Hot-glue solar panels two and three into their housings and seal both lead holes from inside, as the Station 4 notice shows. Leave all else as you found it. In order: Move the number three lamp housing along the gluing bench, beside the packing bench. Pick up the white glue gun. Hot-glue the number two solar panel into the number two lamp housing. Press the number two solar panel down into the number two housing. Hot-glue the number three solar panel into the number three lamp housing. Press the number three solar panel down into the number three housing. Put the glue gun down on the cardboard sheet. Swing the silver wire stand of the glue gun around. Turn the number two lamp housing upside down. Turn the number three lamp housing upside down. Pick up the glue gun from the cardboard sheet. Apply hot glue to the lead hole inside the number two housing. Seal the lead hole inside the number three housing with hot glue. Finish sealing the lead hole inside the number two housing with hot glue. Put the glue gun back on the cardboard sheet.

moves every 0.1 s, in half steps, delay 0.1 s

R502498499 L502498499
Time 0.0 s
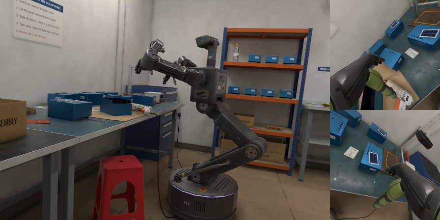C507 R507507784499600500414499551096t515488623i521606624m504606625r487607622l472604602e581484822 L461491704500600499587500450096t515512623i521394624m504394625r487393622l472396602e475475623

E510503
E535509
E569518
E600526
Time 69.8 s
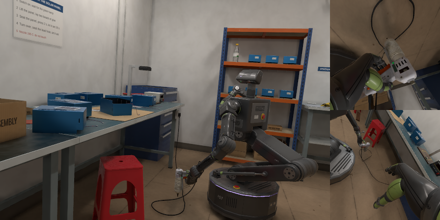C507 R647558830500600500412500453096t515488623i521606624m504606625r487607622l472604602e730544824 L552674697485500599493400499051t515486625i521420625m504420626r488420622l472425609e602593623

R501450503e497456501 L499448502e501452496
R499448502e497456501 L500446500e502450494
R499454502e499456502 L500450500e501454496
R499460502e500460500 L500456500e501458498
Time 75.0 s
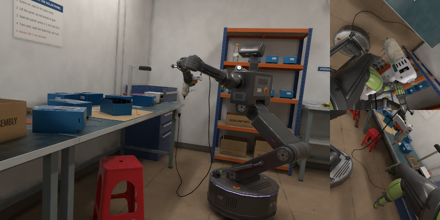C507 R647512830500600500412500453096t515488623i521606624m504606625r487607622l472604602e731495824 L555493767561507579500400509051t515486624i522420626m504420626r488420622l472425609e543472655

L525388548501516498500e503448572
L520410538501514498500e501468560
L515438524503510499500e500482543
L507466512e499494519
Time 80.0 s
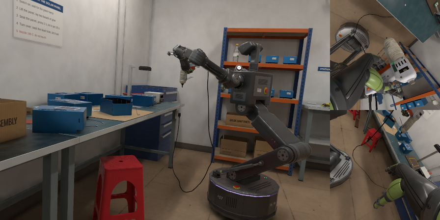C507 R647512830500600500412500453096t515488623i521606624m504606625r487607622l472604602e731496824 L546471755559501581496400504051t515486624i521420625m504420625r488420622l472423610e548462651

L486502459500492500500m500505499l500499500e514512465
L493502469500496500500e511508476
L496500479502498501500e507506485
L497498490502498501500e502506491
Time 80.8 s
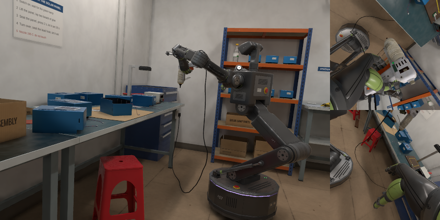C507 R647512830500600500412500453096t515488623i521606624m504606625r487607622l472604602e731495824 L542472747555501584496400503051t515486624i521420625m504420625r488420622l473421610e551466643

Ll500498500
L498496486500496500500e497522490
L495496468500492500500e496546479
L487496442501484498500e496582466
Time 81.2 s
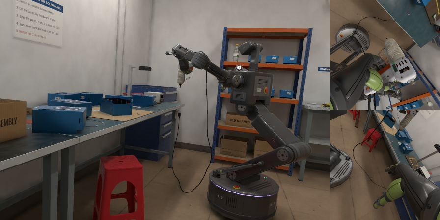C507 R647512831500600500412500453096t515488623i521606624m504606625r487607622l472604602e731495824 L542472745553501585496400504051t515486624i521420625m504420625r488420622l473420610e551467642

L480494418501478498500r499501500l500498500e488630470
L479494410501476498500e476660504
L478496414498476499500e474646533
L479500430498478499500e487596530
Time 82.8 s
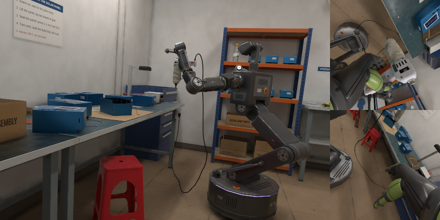C507 R647512830500600500412500453096t515488623i521606624m504606625r487607622l472604602e731496824 L533471718529501596495400503051t515486624i521419625m504420625r487420622l473414610e547507642

L511498521500504500500
L521500547500512500500
L536502577500520500500
L546502597502526501500
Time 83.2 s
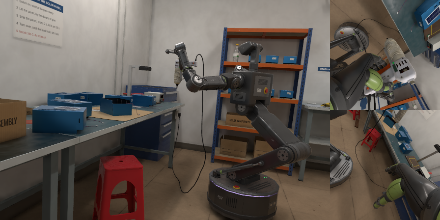C507 R647512830500600500412500453096t515488623i521606624m504606625r487607622l472604602e731496824 L536472725535501594495400503051t515486624i521419625m504420625r487420622l473414610e547503641

L547504605502526501500e528332484
L546506607502526501500e516340528
L547506613502528501500e500368571
L548506617502528501500e488398597
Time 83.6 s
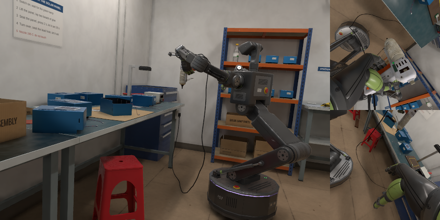C507 R647512830500600500412500453096t515488623i521606624m504606625r487607622l472604602e731495824 L547473747554501584496400504051t515486624i521419625m504420625r488420622l473414610e551472639

L551506613500528500500l500499500e473444609
L549504607500528500500e465480610
L541504588503522500500e469500595
L532500566503516500500e478506574
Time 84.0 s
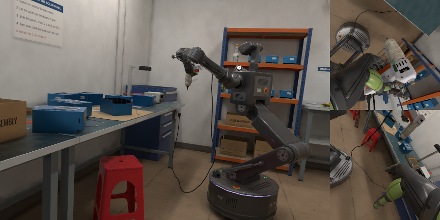C507 R647512831500600500412500453096t515488623i521606624m504606625r487607622l472604602e731495824 L558475771570502572497400505051t515486624i521419625m504420625r488420622l473413610e546458661

L520496536503510500500
L509496512
hold
hold
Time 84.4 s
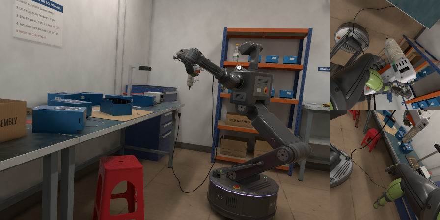C507 R647512831500600500412500453096t515488623i521606624m504606625r487607622l472604602e731495824 L561475777574501567497400504051t515486624i521419625m504420625r488420622l473413610e544458671

hold
hold
hold
L500496497
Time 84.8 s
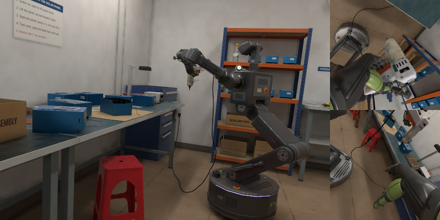C507 R647512831500600500412500453096t515488623i521606624m504606625r487607622l472604602e731495824 L561475777574501567497400504051t515486624i521419625m504420625r488420622l473413610e544458671

hold
hold
hold
L499506479500498500500e495518481
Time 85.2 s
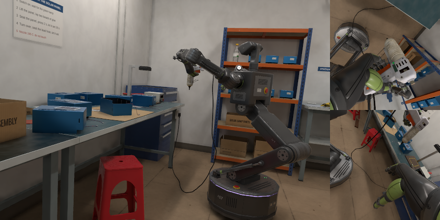C507 R647512831500600500412500453096t515488623i521606624m504606625r487607622l472604602e731495824 L561475777574501567497400504051t515486624i521419625m504420625r488420622l473413610e544458671

L495518458500494500500e492538455
L487534432501488498500e495554425
L484542414501482498500e504566404
L482550402500480500500e512582397
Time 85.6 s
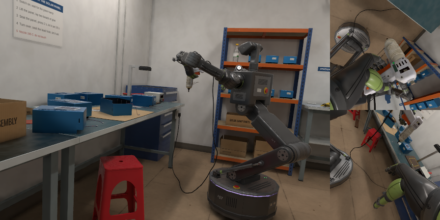C507 R647512831500600500412500453096t515488623i521606624m504606625r487607622l472604602e731496824 L559481767569501572497400504051t515486624i521419625m504420625r488420622l473413610e543465662

L484552401500482500500e519602401
L484552404498482499500
L486550411498484499500
L490538429500488500500
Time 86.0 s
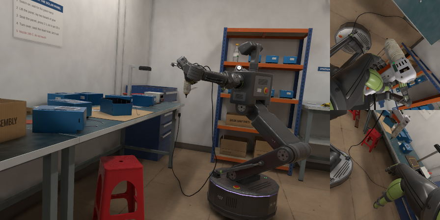C507 R647512830500600500412500453096t515488623i521606624m504606625r487607622l472604602e731496824 L554493747558501581496400504051t515486624i521419625m504420625r488420622l473413610e547487641

L493524451500490500500
L497510478
hold
L502498501
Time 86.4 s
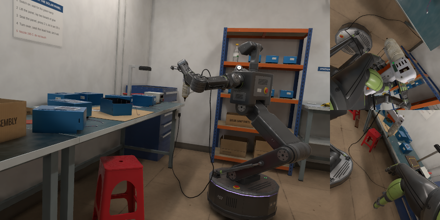C507 R647512830500600500412500453096t515488623i521606624m504606625r487607622l472604602e731495824 L552498738553501585496400504051t515486624i521419625m504420625r488420622l473413610e552503634

hold
hold
Le499508502
Le497518508
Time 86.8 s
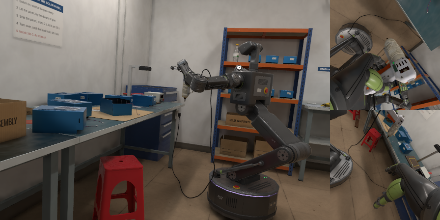C507 R647512830500600500412500453096t515488623i521606624m504606625r487607622l472604602e731495824 L552498738553501585496400504051t515486624i521419625m504420625r488420622l473413610e552503634

Le495522513
L502494501e495524513
Le494530518
Le495530516
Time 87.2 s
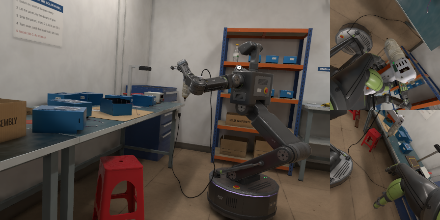C507 R647512830500600500412500453096t515488623i521606624m504606625r487607622l472604602e731495824 L552498738553501585496400504051t515486624i521419625m504420625r488420622l473413610e551508636

Le494532521
L504498501e493542528
Le493548535
L503496502501502498500e492548542
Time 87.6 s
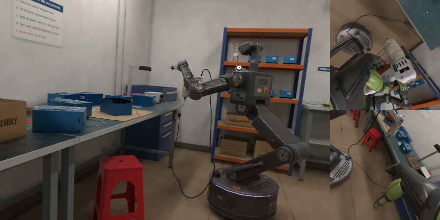C507 R647512830500600500412500453096t515488623i521606624m504606625r487607622l472604602e731496824 L552498738553501585496400504051t515486624i521419625m504420625r488420622l473413610e550515641

Le492548549
Le494550553
Le496540548
L503496500
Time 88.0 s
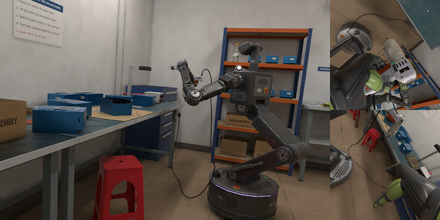C507 R647512830500600500412500453096t515488623i521606624m504606625r487607622l472604602e731495824 L552498738553501585496400504051t515486624i521419625m504420625r488420622l473413610e548526651

hold
hold
hold
L505488516500504500500e488476499
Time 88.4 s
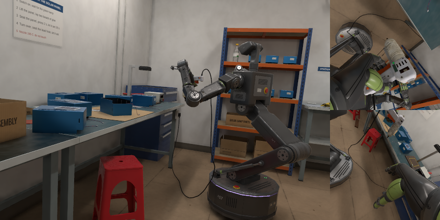C507 R647512830500600500412500453096t515488623i521606624m504606625r487607622l472604602e731495824 L552498738553501585496400504051t515486624i521419625m504420625r488420622l473413610e548528654

L509476537500508500500e477456507
L513464555502510501500
L515458568502512501500
L518452580502516501500
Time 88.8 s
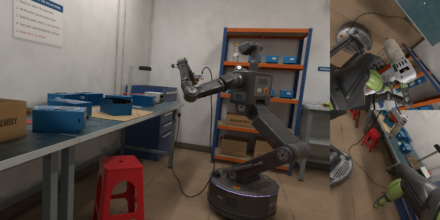C507 R647512830500600500412500453096t515488623i521606624m504606625r487607622l472604602e731495824 L554493747558501581496400504051t515486624i521419625m504420625r488420622l473413610e544521656

L521444590502518501500
L523440597502520501500e472454620
L525440595500518500500e483446616
L523446581502514501500e494452599
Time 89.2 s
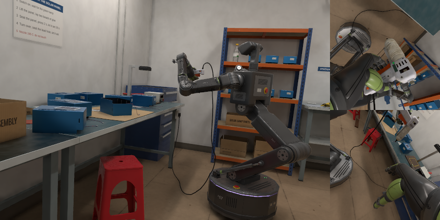C507 R647512831500600500412500453096t515488623i521606624m504606625r487607622l472604602e731495824 L558482766569502572497400505051t515486624i521419625m504420625r488420622l473413610e536512679

L518458558502512501500e499460566
L510474533e500468533
L504486511
hold
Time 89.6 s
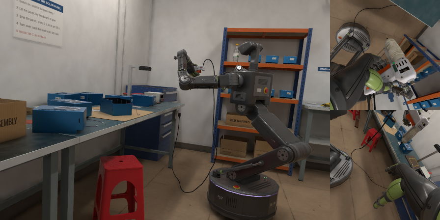C507 R647512831500600500412500453096t515488623i521606624m504606625r487607622l472604602e731495824 L562476777574502567498400505051t515486624i521419625m504420625r488420622l473413610e535503695

hold
hold
hold
B500503501
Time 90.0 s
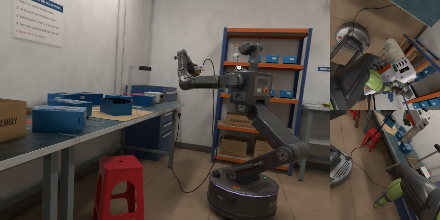C507 R647512831500600500412500453096t515488623i521606624m504606625r487607622l472604602e731495824 L562475777574502567498400505051t515486624i521419625m504420625r488420622l473413610e535503695

B498509503
B496516505
B495522507
B494528509
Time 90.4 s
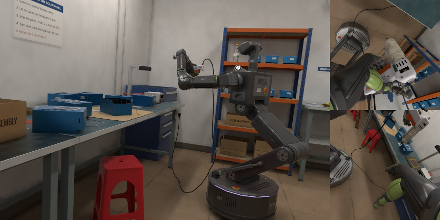C507 R643512827500600500412500452096t515488623i521606624m504606625r487607622l472604602e728495821 L558475773573502568498400505051t515486624i521419625m504420625r488420622l473413610e533503691

B493534510
B491540512
B490545514
B488550516
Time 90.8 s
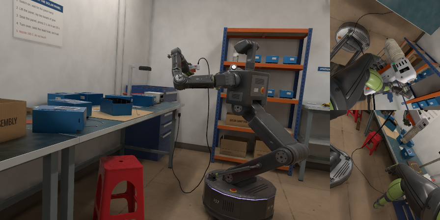C507 R629512814500600500414500449096t515488623i521606624m504606625r487607622l472604602e715495812 L546475757571502570498400505051t515486624i521419625m504420625r488420622l473413610e525503676

B487554517
B487558518
B486562519
B485565520
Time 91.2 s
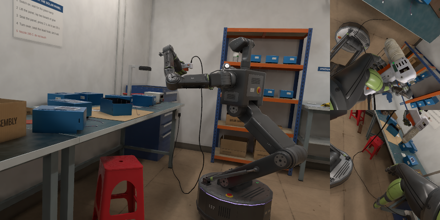C507 R609512793500600500417500445096t515488623i521606624m504606625r487607622l472604602e695495796 L529475732567502574498400504051t515486624i521419625m504420625r488420622l473413610e512503651

B484568522
L500496494 B484570522
B483571523
B483572523
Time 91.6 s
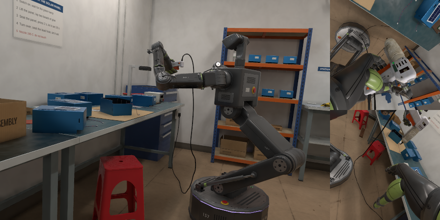C507 R585512766500600500420500440096t515488623i521606624m504606625r487607622l472604602e672495775 L509475699562502578497400504051t515486624i521419625m504420625r488420622l473413610e498503618

B483572523
B483572522
B483571522
B484570522
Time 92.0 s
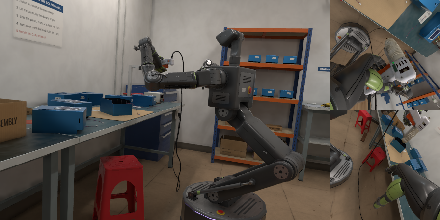C507 R561512735500600500425500434096t515488623i521606624m504606625r487607622l472604602e647495750 L490475663557502582497400504051t515486624i521419625m504420625r488420622l473413610e485503582

B484568521
B485565520
B485563520
B486558519
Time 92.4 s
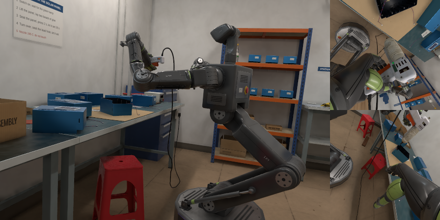C507 R542512705500600500429500430096t515488623i521606624m504606625r487607622l472604602e626495725 L475475629552502586497400504051t515486624i521419625m504420625r488420622l473413610e475503547

B487555517
B489550515
B490545514
L502496503502502499500 B491540513
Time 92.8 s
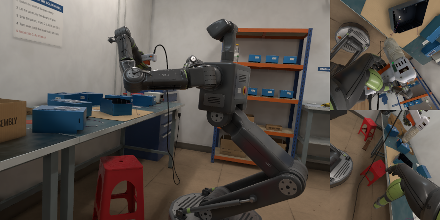C507 R527512680500600500432500426096t515488623i521606624m504606625r487607622l472604602e610495704 L464475601547502588496400504051t515486624i521419625m504420625r488420622l473413610e468503518

L504496502 B492535511
B494529509
B495522507
B496516505
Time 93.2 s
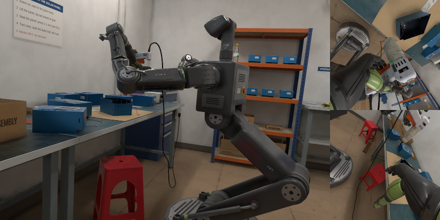C507 R519512665500600500435500424096t515488623i521606624m504606625r487607622l472604602e600495690 L459475584545501589496400503051t515486624i521419625m504420625r488420622l473413610e465503500

B498510503
hold
Lm501505500r499502499l500499500 B504505502
B511512503
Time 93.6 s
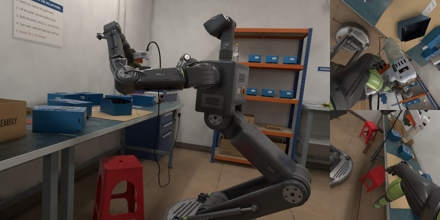C507 R517512661500600500435500424096t515488623i521606624m504606625r487607622l472604602e597495686 L457475579544501590496400503051t515486624i521419625m504420625r488420622l473413610e464503494

L498498497500500500500 B519521505
B526529507
Ll500499500 B532537509
B537543510
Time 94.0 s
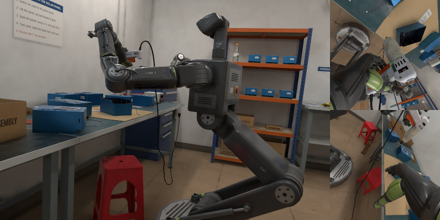C507 R503512656499600500437500423096t515488623i521606624m504606625r487607622l472604602e585495683 L445475574543502590496400503051t515486624i521419625m504420626r487420621l473412610e455503489

R499498498 B541547511
Ll500498499 B543549512
B544551513
B544551513
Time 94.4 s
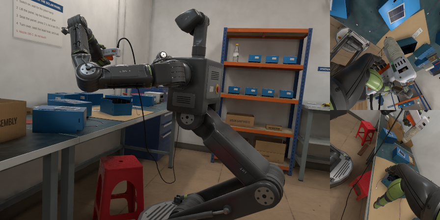C507 R474512645500600500439500420096t515488623i521606624m504606625r487607622l472604602e557495675 L418476560540502592496400503051t515486624i521419625m504420626r487420621l473412610e432503477

B542549512
B539545511
B535540510
B531534508
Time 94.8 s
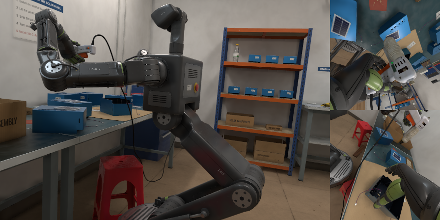C507 R445512632500600500442500418096t515488623i521606624m504606625r487607622l472604602e526495665 L392476545536501593496400503051t515486624i521419625m504420626r487420621l473413610e409503462

B524528506
B517520505
B510511503
hold
